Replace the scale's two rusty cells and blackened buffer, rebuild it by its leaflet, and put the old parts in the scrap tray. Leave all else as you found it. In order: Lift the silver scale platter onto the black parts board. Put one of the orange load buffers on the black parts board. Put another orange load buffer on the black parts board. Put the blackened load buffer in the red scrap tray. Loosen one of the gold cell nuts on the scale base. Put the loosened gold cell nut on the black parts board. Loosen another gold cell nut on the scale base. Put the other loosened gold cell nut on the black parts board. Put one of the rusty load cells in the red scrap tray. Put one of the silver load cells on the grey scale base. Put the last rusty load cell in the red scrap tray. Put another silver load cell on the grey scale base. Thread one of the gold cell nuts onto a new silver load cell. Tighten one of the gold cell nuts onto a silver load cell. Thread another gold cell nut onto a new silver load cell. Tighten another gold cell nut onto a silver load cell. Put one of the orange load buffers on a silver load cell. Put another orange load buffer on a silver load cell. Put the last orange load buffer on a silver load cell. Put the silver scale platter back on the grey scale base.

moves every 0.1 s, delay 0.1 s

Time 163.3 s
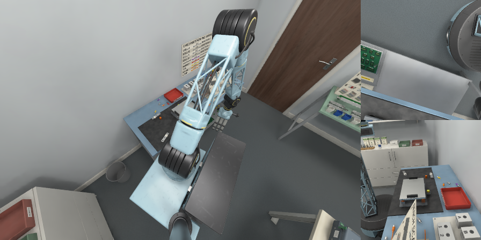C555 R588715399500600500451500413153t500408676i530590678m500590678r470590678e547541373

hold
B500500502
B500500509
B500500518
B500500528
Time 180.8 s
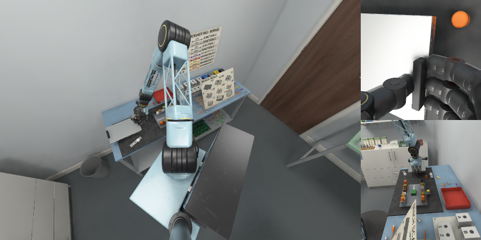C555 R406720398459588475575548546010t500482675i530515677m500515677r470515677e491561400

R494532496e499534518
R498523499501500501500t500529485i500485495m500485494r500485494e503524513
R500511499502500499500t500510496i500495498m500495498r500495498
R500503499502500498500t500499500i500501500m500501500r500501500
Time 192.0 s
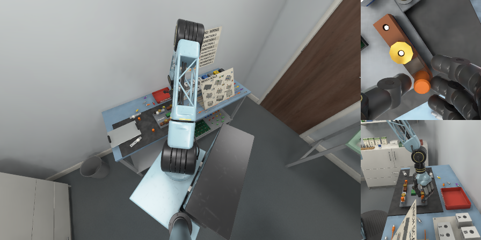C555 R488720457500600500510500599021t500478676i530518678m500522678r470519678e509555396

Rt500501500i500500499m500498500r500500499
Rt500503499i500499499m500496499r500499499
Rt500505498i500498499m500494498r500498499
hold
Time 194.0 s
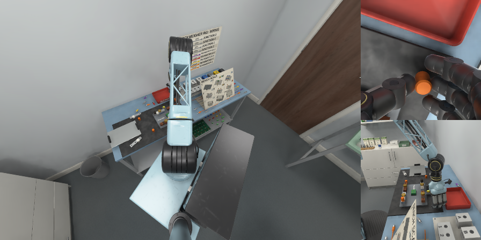C555 R485731480500600499569501572018t500482675i530513677m500522679r470513677e500574407

Rt500499500m500501500
Ri500501500r500501500
Rt500499500i500502500m500501500r500502500
Rt500499500m500501500
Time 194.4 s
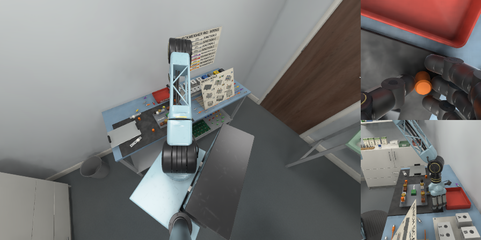C555 R485732480500600500569500573021t500480675i530514677m500524679r470514677e500574407

Rt500497500i500504500m500503500r500504500
R500500500t500493500i500508501m500505500r500508501
Rt500494500i500509501m500503499r500508501
Rm500500499r500506501
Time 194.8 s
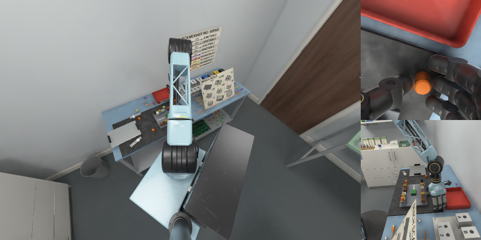C555 R485732480500600500569500573030t500475675i530521678m500528679r470521677e500574407

Ri500504500m500498499
Ri500502500m500498500r500502500
Rm500498500
Rr500501500
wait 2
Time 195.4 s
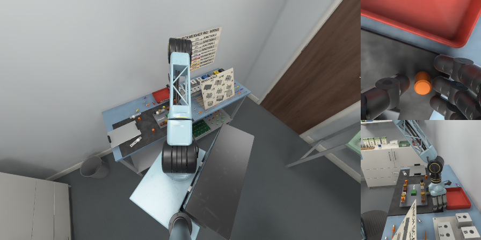C555 R485732480500600500569500573029t500473675i530525678m500525678r470525678e500574407

R500489500t500497500i500502500m500502500r500502500
R499476499500499500500
R495460495500493500500
R489453487500485500500
R479453476500471500500
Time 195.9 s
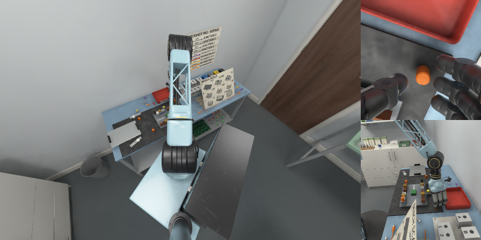C555 R484721479500600500564500577033t500471675i530527678m500527678r470526678e500564402

R470462465500458500500e508463477
R464475459499448500500
R463485458499444500500
R463493458499442500500
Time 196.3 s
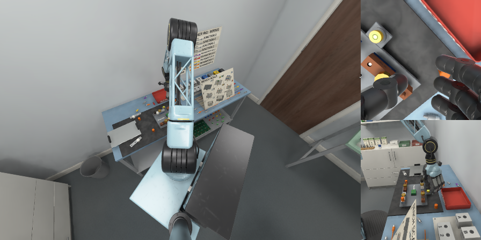C555 R470707463500600501498499600033t500471675i530527678m500527678r470526678e503550394

R463497457499442500500e507491493
R462499456499443500500e506494495
R460500455499445500500e501495497
R458500453499453500500e493495496
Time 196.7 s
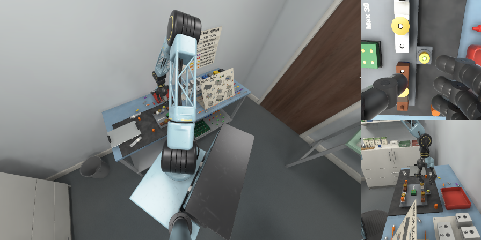C555 R455706445500600501426499568033t500471675i530527678m500527678r470526678e503547391

R460500454499463500500e488494496
R468500463499477500500e486495496
R478499475499489500500e488496497
R488500487e494498498
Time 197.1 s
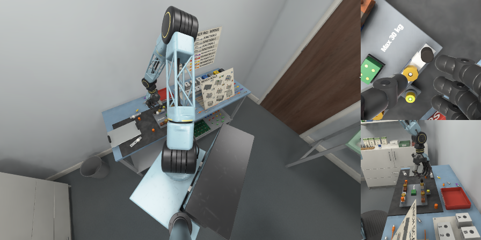C555 R443706431500600500407500537033t500471675i530527678m500527678r470526678e498544389

R496500495e499500500
hold
hold
hold
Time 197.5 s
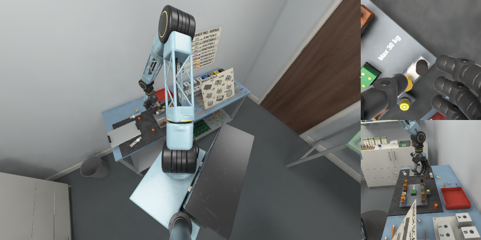C555 R441706429500600500407500536033t500471675i530527678m500527678r470526678e497544389

R501508500
R501517501
R501527501
R500530501t500501500i500499500m500499500r500499500
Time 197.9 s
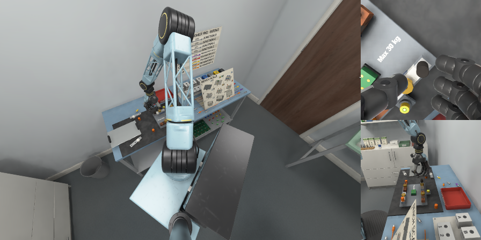C555 R441712429500600499407500536033t500471675i530527678m500527678r470526678e496548392

R500526500t500504500i500495500m500495500r500496500
R500517500t500508500i500492500m500492500r500492500
R500508500t500510500i500490500m500490500r500490500
R501503500501500500500t500504500i500495500m500495500r500496500
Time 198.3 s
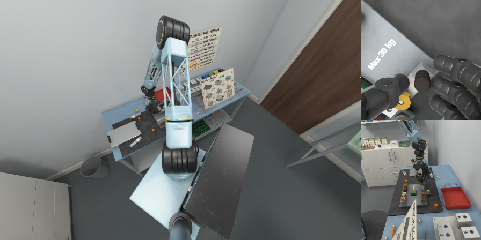C555 R441720429500600499407500536023t500475675i530521678m500522678r470521678e492553395

R501500500t500504500i500496500m500501500r500496500
Rt500501500i500500499m500497499r500501500
Rt500503499i500499499m500495498r500499499
R500497500t500505498i500498499m500492498r500498499
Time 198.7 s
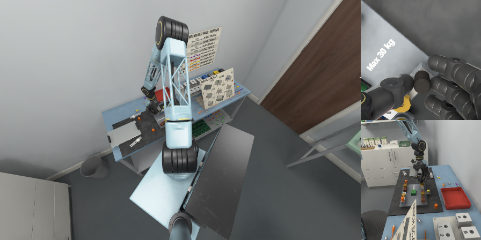C555 R441720429500600500407500536019t500479676i530517677m500521679r470517678e492553395

R500491500t500506498m500493498
R501485502i500498500m500493498r500498500e511493495
R502481506r500498500
R504482519i500499500m500492498
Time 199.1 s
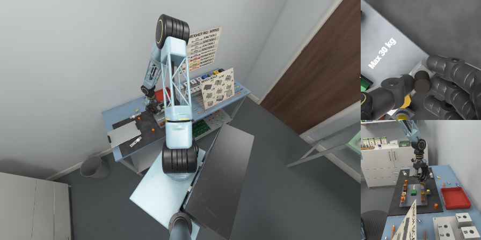C555 R442716430500600500407500536018t500480675i530515677m500521679r470515677e495550393

R507485536500498500500i500499500
R510491551500497500500i500499500r500499500
R513496560500497500500
R513499563500496500500e521531520
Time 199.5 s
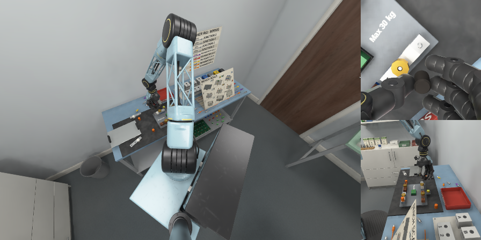C555 R444710445500600500406500533018t500480675i530514677m500521679r470514677e502555397

R514500563500495500500
R514501563500495500500
R513501563501496500500
R512503562501496500500
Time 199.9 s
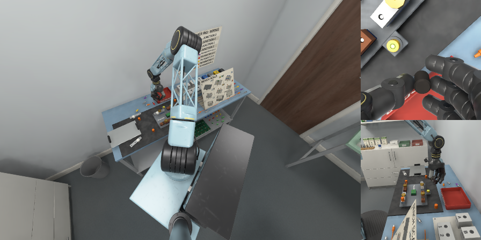C555 R450710471500600499404501527018t500480675i530513677m500521679r470514677e508570405

R513505559501497500500e503540517
R511510548501498500500
R507514532
R502513516
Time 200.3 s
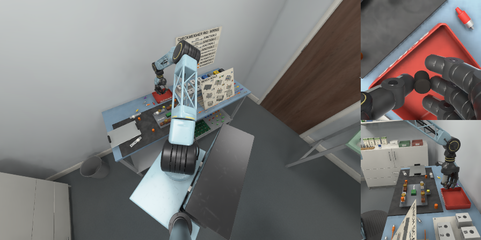C555 R455713493500600498403500523018t500480675i530513677m500521679r470513677e508585411

hold
R499501501
hold
hold
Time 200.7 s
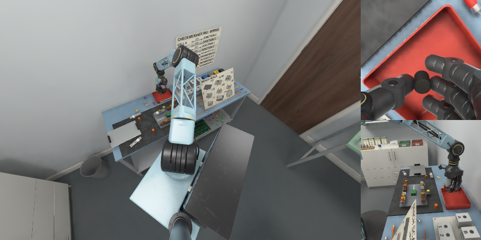C555 R455716496500600499403500523018t500480675i530513677m500521679r470513677e507587412

R500509502
R501519503
R501533502
R501538501
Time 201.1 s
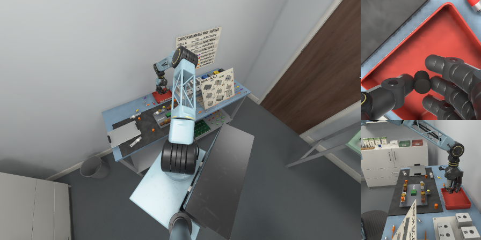C555 R455721496500600500403500524018t500480675i530513677m500521679r470513677e506592413

R500532500501501500500
R500521500t500504499m500493498
R500510499t500501500m500498500
Rt500499500m500501500e503504501
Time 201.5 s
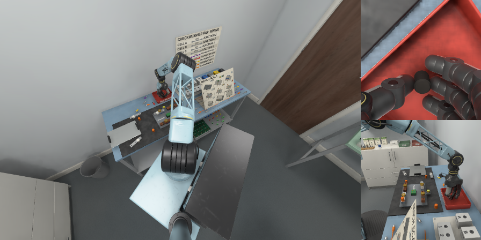C555 R455732496500600500403500524018t500480675i530513677m500521679r470513677e505598415

Ri500501500r500501500
Rt500499500i500502500m500501500r500502500
R500500500t500499500
Rt500497500i500504500m500503500r500504500
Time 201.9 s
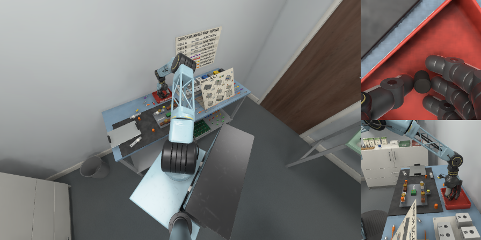C555 R455733496500600500403500524021t500479675i530515677m500523679r470515677e506598415

Rt500494500i500508500m500505499r500508500
Ri500508501m500503499r500508501
Rt500497500i500506501m500500499r500506501
Ri500504501r500504501
